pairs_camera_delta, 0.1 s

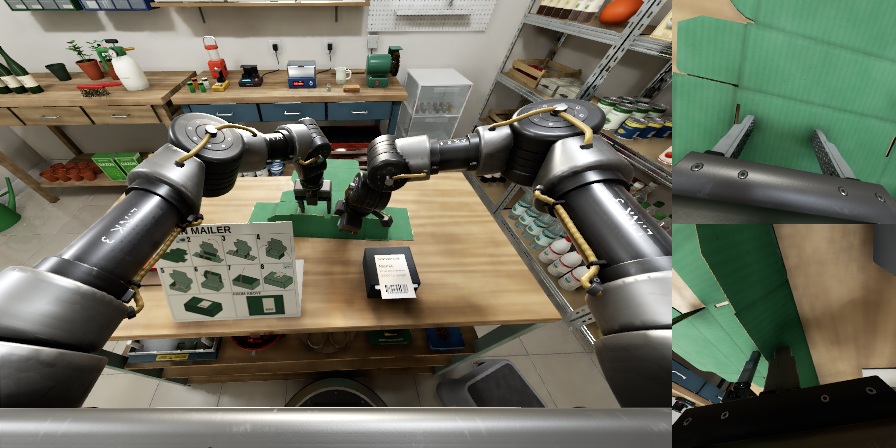R 18 -3 671, -26 32 91, -17 91 -37, 0. L -69 -51 769, 1 54 84, 100 5 -4, 79. Base. Head 0 49. Camera 1418, 0 -66 -75

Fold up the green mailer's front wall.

R: position x=+4 y=-4 z=+32 rotation rx=-1.8 ry=-0.6 rz=-0.2 | L: position x=+0 y=+9 z=+9 rotation rx=-0.6 ry=+0.2 rz=+0.3 grip=+1 | base forward=+0 left=+0 turn_left=+0.0 | head pan=+0.0 tilt=-0.1
